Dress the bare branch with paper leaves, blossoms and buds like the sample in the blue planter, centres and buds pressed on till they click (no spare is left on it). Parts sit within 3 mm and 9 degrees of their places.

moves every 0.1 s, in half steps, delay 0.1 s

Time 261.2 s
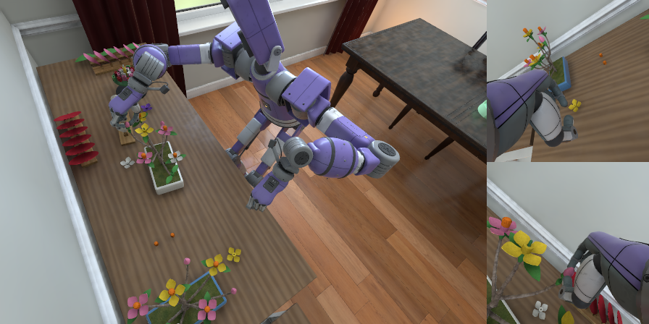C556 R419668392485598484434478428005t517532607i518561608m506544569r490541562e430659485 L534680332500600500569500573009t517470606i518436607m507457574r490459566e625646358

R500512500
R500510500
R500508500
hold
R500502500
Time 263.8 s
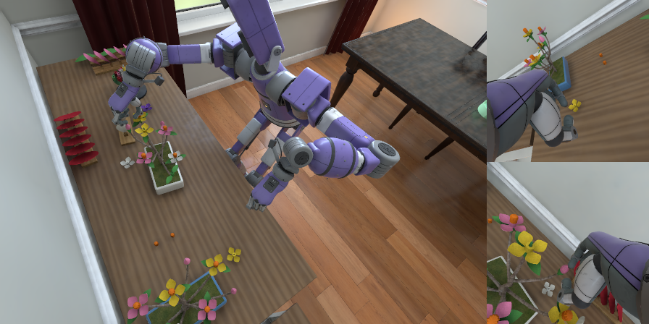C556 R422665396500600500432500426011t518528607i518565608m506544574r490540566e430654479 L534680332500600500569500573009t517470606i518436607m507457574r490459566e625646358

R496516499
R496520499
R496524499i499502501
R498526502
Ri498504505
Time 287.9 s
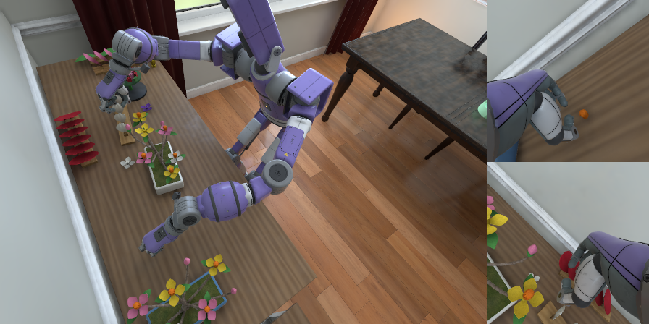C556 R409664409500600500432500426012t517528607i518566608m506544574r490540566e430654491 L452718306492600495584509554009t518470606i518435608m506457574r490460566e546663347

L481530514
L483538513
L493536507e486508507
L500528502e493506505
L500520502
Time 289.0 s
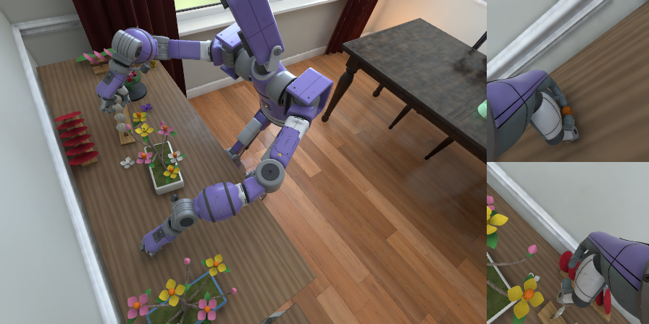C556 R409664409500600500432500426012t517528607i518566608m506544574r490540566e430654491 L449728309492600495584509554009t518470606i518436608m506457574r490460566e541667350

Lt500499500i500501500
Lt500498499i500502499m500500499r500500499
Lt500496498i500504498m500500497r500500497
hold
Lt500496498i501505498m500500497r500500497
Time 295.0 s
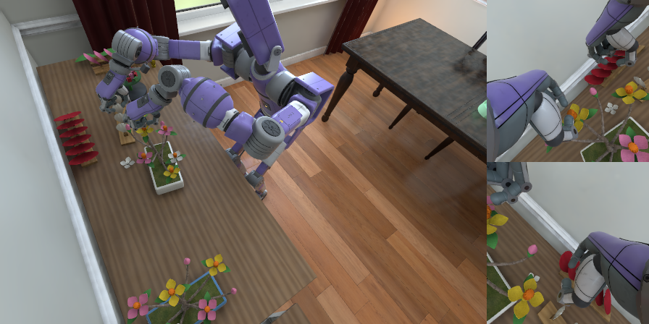C556 R409664409500600500432500426012t517528607i518566608m506544574r490540566e430654491 L439654383494600499595506530009t517470606i518436608m507456573r490460565e530628357

L506504501
L500508500m500500501
L500510500
L500512498
L498518498i499499501
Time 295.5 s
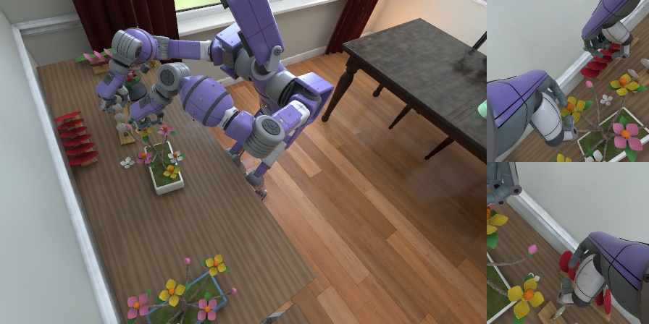C556 R409664409500600500432500426012t517528607i518566608m506544574r490540566e430654491 L441655384500600500595500530009t517470606i518436607m507457574r490460566e530628357

L499522496
L499528496
Li499497504
Li499497505
Li498496506
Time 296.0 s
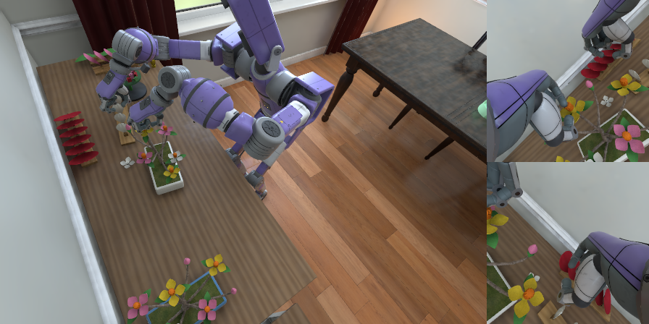C556 R409664409500600500432500426012t517528607i518566608m506544574r490540566e430654492 L441657383498600500595502530008t517470606i518438604m507457574r490460566e530629357

Li498495507
R498498500t499496500i499503500 L501520496t500504500i498491508
R493478507t499491500i499509500 L501502496t499509500i496483507e499490504
R485456513t498488502i498514502 L505478497t497513501i495474506
R479432522t497486509i498512507 L516456491t497514508i495465510
R478416528t498490508 L533438490t498511508i499485507
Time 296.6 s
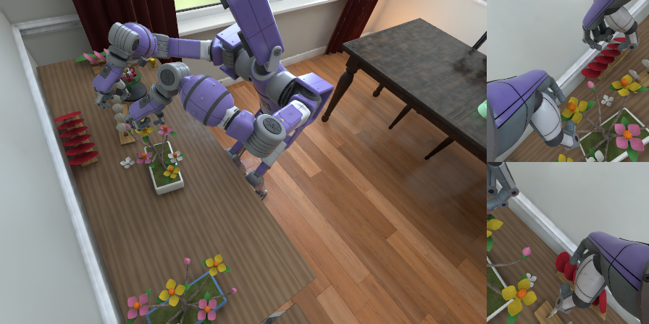C556 R407658411500600500432500426027t516518608i516577609m506544574r490540566e429652491 L442653383500600500595500530029t516481607i515418612m507457574r490460566e530627357

R479410532i499505505 L554428486i501502503
R477406532t500497501e502444490 L569424479t500504502i501510500
R476408530i500502501 L576426477i501507499
R478416528 L578430479e558466485
R481430525 L578430479
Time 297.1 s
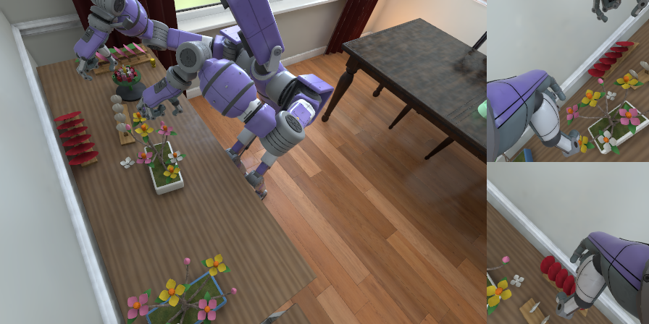C556 R400633419500600500433500426040t515509615i515584616m506544574r490540566e430639489 L458634378500600500595500530040t515491615i515415616m507457574r490460566e540619354

R486450518 L574434478
R493476507 L558448483
R498494502 L543462488
L522482494
hold
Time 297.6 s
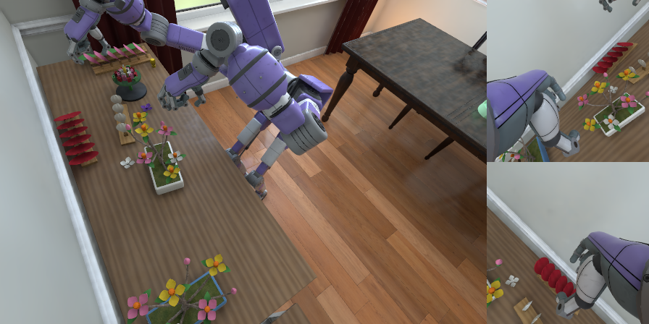C556 R398624422500600500433500426040t515509615i515584616m506544574r490540566e431632486 L474620374500600500595500530040t515491615i515415616m507457574r490460566e553613352

hold
L498500500
hold
hold
hold
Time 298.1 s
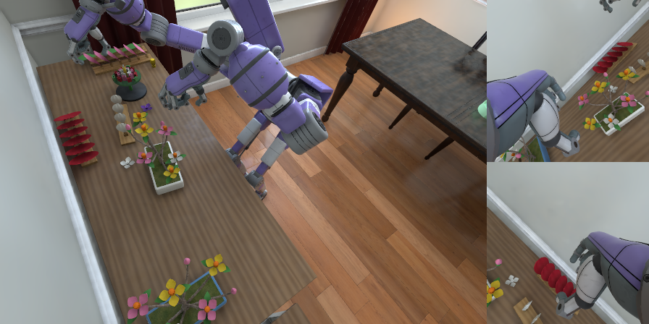C556 R398624422500600500433500426040t515509615i515584616m506544574r490540566e431632486 L474619374500600500595500530040t515491615i515415616m507457574r490460566e553613352

hold
hold
hold
hold
hold
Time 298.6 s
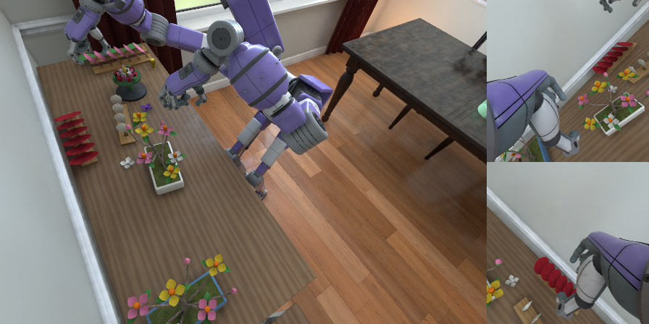C556 R398624422500600500433500426040t515509615i515584616m506544574r490540566e431632486 L474619374500600500595500530040t515491615i515415616m507457574r490460566e553613352

done
